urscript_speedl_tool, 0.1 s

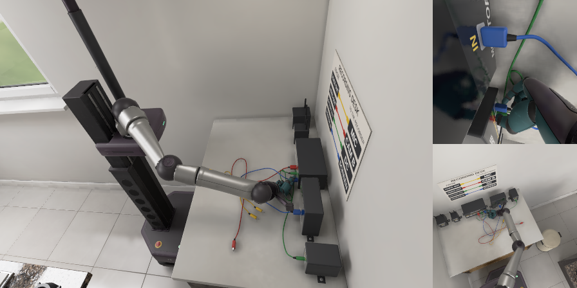R 179 864 633, 72 8 69, -11 99 0, 11, tips 16 29 124, 15 66 125, 7 44 74, -10 40 66, -21 39 59. Base. Camera 911, -12 68 73, 98 18 0

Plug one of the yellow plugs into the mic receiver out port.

speedl(in_tool([-0.007, -0.049, -0.115, -0.04, 0.01, 0.00]), a=5)
rq_move(219)
set_thumb([0.000, 0.000, 0.000])
set_index([0.000, 0.000, 0.000])
set_middle([0.000, 0.000, 0.000])
set_ring([0.000, 0.000, 0.000])
set_little([0.000, 0.000, 0.000])
set_base([0.000, 0.000, 0.00])
